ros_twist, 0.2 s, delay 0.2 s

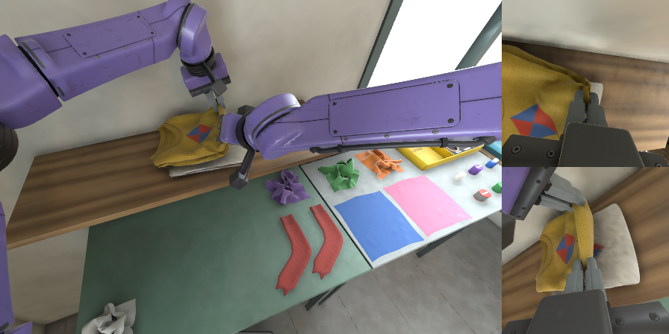R 510 52 443, 66 44 -60, 21 -89 -41, 7. L 636 86 443, 31 -14 -94, 27 -93 23, 8. Base. Head 0 48. Camera 129 0 758, 67 0 -74, 0 -100 0

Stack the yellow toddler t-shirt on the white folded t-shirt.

right_twist: {linear: {x: 0.003, y: -0.037, z: -0.037}, angular: {x: 0.00, y: 0.00, z: 0.00}}
right_gripper: {position: 0.005}
left_twist: {linear: {x: -0.001, y: -0.036, z: -0.032}, angular: {x: 0.07, y: 0.01, z: 0.00}}
left_gripper: {position: 0.007}
cmd_vel: {linear: {x: 0.000, y: 0.000}, angular: {z: 0.00}}
head: {pan: 0.00, tilt: 0.00}
